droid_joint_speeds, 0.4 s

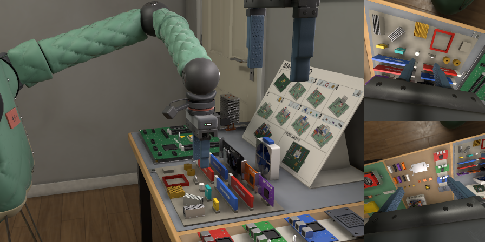R joints 1 112 19 106 -63 101 -158, 576 -591 362, 0 0 -100, 0 100 0, 110. L joints 109 9 -104 107 -75 75 -87, 599 -194 75, 0 1 -100, 0 100 1, 47. Torso joints 502. Base. Camera 324 -1054 435, 25 93 -28, 96 -26 -2

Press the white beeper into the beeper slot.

[0.00, 0.00, 0.00, 0.00, 0.00, 0.00, 0.00, 0.00, -0.05, -0.08, -0.02, -0.04, -0.04, -0.03, 0.04, 0.58, 0.001, 0.000, 0.000, 0.000]
